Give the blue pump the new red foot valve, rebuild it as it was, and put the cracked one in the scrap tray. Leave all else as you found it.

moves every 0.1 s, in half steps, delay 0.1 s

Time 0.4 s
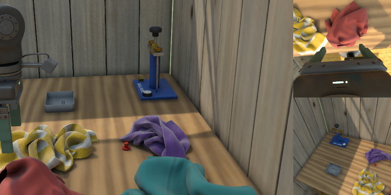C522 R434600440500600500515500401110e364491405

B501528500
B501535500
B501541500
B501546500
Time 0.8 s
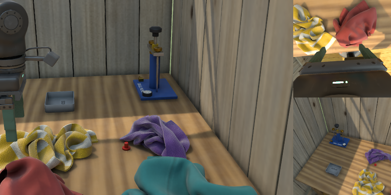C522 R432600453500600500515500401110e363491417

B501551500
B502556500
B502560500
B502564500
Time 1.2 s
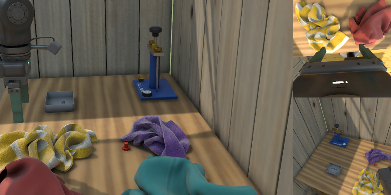C522 R429600476500600500515500401110e360491439

B501567500
B502569500
B502570500
B502571500
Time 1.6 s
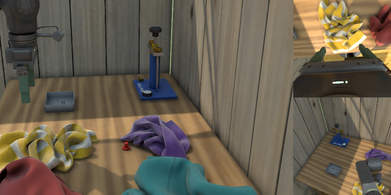C522 R426600506500600500515500401110e356491468

B502572500
B502572500
B502570500
B502568500
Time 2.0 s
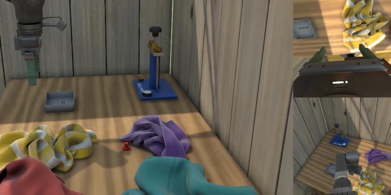C522 R422600537500600500515500401110e353491499

B501566500
B501563500
R499498498 B502559500
B502554500
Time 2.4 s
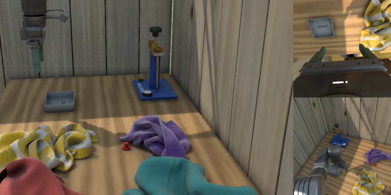C522 R418600566500600500515500401110e349491528

B501549500
B501544500
B501539500
B501532500
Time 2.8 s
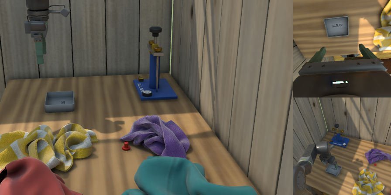C522 R416600586500600500515500401110e346491550

B501526500
B500519500
B500512500
hold
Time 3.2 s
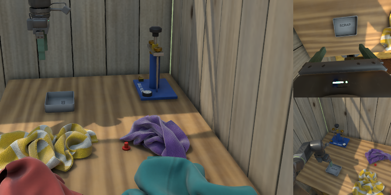C522 R414600597500600500515500401110e345491562

hold
hold
hold
hold
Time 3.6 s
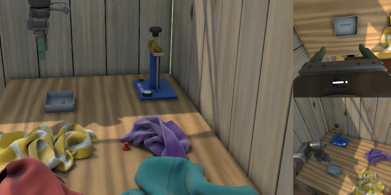C522 R414600597500600500515500401110e345491563

R511502502497500495500
R527504508490502490500
R553510517482506481500
R577514527477506470481
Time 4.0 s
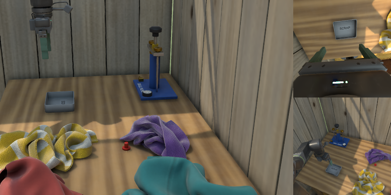C522 R419601598505600495513494401110e346492565

R599518534474508459500
R613518541476508451460
R619518546484508448472
R621518548491506448482
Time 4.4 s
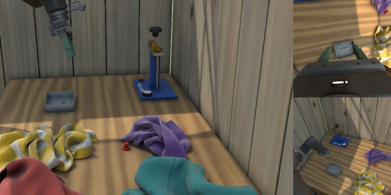C522 R441605606534591476502474404067e357497578

R622518550496502449500
R620516551503500452500
R618516552510498454500
R617516553517494457500
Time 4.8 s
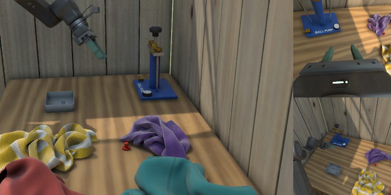C522 R467609618563573474490474404056e372506591

R617518553522492461500
R613518551522490465500
R600518543522490472500
R583514533520492479500
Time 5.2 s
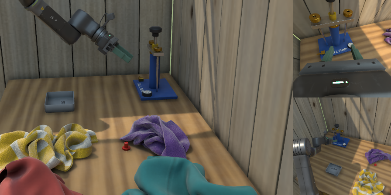C522 R492613630582556487490491401056e388518597

R557510519513494486500
R535506508507496493500
R517500500
hold
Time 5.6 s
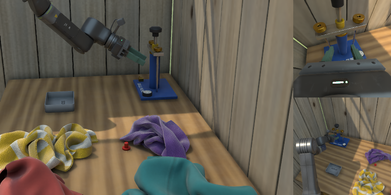C522 R503616634586550494493499400056e397526597

hold
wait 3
R498496497
R497496495
hold
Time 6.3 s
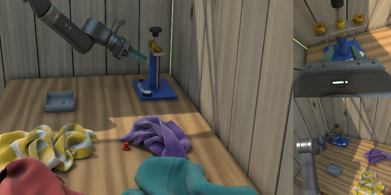C522 R503616634586550494493500400056e398526597

hold
hold
R502504499
R507510500502500499500
R525518497
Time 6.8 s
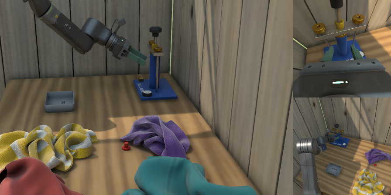C522 R504616633586550494493500400056e398527597

R543524495
R549528493
R544524494
R529516497
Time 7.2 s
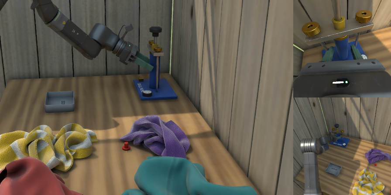C522 R512622633586550494493500400056e404533597

R517508496
R507502495
hold
hold
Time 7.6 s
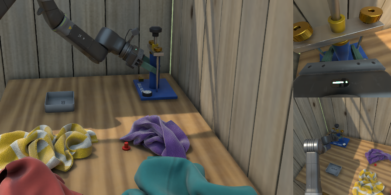C522 R517624632586550494493500400056e407537597

R497496499500500500460
R497496499500500500460
R499498498500500500460
hold
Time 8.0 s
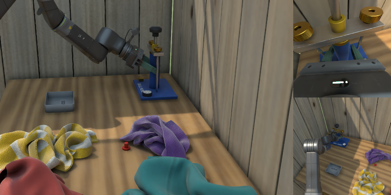C522 R516624633586550494493500400052e407537597

R499498498500500500460
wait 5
R499496498
R499494498
R499490498
R499486498
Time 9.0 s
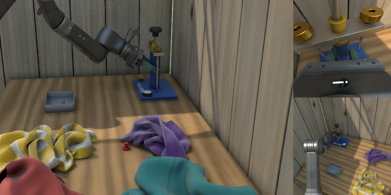C522 R517624633586550494493500400040e407537598

R499482498
R498478497
R491478494
R482476488
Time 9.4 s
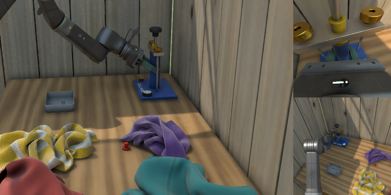C522 R517624633586551494493500400040e407537597

R470476482
R461476476
R459476475
R459476475
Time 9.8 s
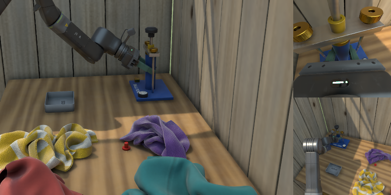C522 R511624629586551494493500400040e405533595

R459476475
R460476474
R460476474
R460476474
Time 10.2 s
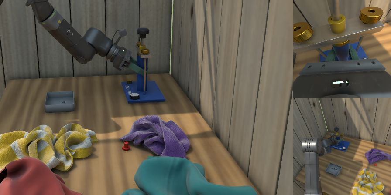C522 R504624625586551495494500400040e402528592

R460476477
R461476478
R462478477
R464480476
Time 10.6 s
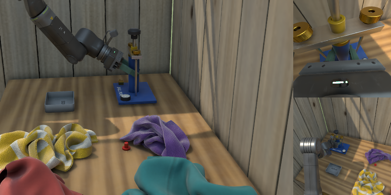C522 R496624620586551494493500400040e399523589

R466472482
R477474491
R489484498
R494494499
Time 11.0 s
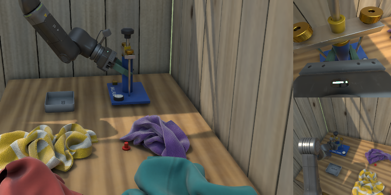C522 R490623617586551494493500400040e396520587

R496492498
R498500497501500497516
R499502498
R498502497
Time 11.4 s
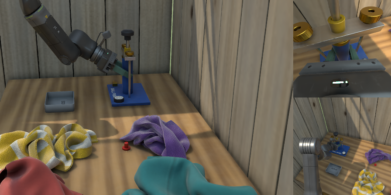C522 R491624617587550494493500400043e398521587

hold
hold
hold
hold
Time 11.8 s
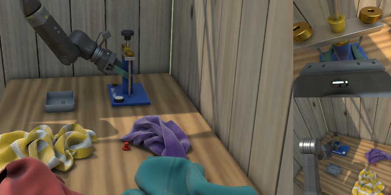C522 R491624617587550494493500400056e398522588

hold
hold
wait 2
R487492499
R474484501
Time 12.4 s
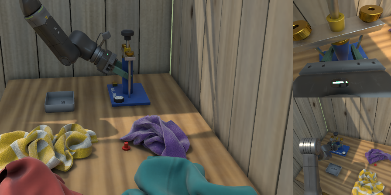C522 R491625617586550494493500400056e398522588

R455470502
R441460502500502500500
R437454493502510499500
R444450483507522495496
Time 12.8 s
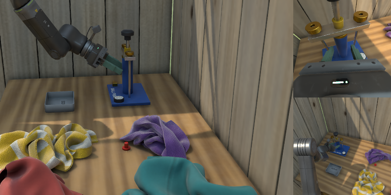C522 R480618617586550493492501400056e391516587

R460440467514540493500
R472432456519558492489
R487434453525568495500
R498442455531570496494
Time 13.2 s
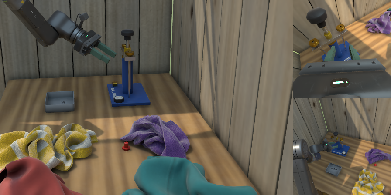C522 R472605610583548470460513409045e379509589

R506448459533570499500
R508452465536568502500
R510456472541566506500
R513460476545562508500
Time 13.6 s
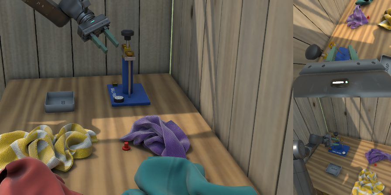C522 R474594602560560447422532447039e376508591

R519464485545556513500
R522466492546550514500
R524470500549544518500
R526470506548536520500
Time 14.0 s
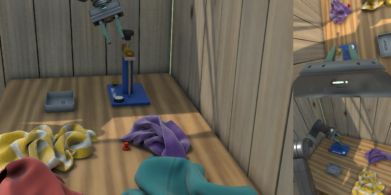C522 R478587600532582453406533495039e381510589

R531472510549528522500
R531474513549522522500
R528478512544516521500
R525482512537510518500
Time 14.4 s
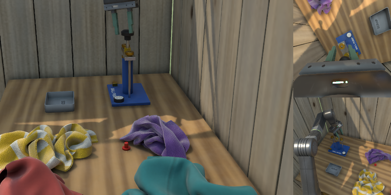C522 R485581603509598482404513523039e391515585

R517490507526504513500
R508496504517502507500
R501498502
hold
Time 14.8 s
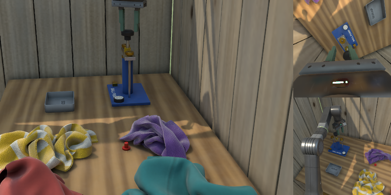C522 R488580604500600499404500528039e398519582

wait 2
R499498498
R499500498500498500500
R497510499501494502500
R497524499501492502500
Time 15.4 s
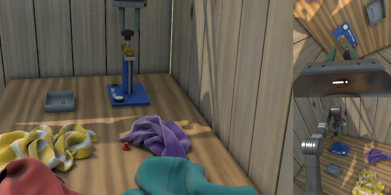C522 R489580604500600500404500526039e398520582

R499548498
R499568498
R497574499
R497564499
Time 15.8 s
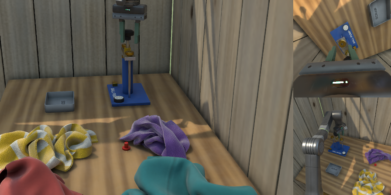C522 R489592604499600500403499524039e400521583

R499546498
R498526497
R496510498
hold
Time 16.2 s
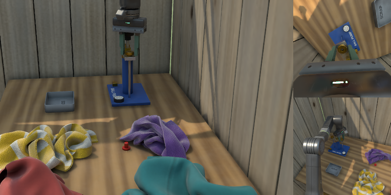C522 R488602604499600500403499524039e401522583

hold
R499498498500500500482
hold
R499498498
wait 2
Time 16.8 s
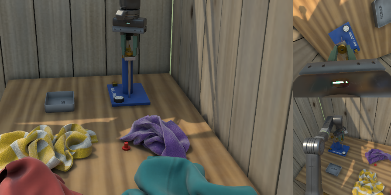C522 R488602604499600500403499524027e401522583

hold
hold
R499498498502500499493
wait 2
R499498498500460500490
R499498498500420500500
R499498498500402500500
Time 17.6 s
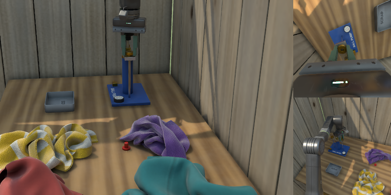C522 R489602604499600500400499494027e401522583

R497498499502394499500
R497498499502390499500
R497498499500398500510
R497498499500430500507
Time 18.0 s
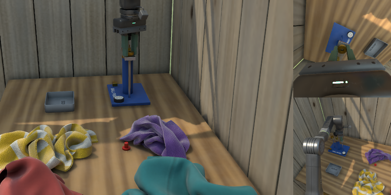C522 R489602605500600500427500431027e401522583

hold
R498498497500534500500
R499498498500586500500
R499498498500606500500
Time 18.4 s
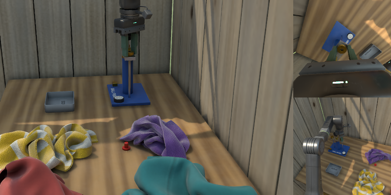C522 R489601604500600499428499431034e401522583

R497498499502610499500
R499498498501610497500
R499498498500610500500
R497498499500604500500
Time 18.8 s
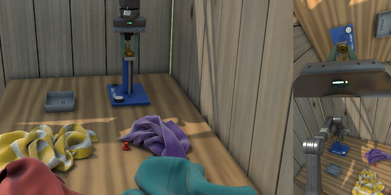C522 R489601604500600500400500506034e401522583

R499498498500594500490
R497498499500564500500
R499500498500524500500
R499498498500464500500
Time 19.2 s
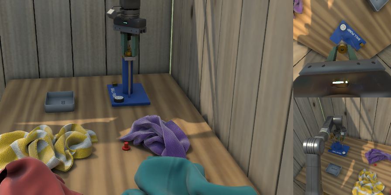C522 R489601605499600500420500560028e401522583

R499498498500416500500
R498498497500394500500
R499498498500388500496
R499498498500390500500
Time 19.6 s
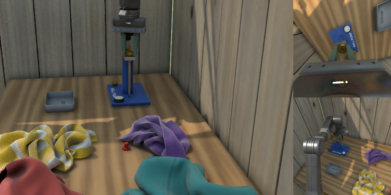C522 R489601605500600500400500502027e401522583

R499498498500392500500
R498498497500396500500
R498498497500406500510
R498498497500436500507
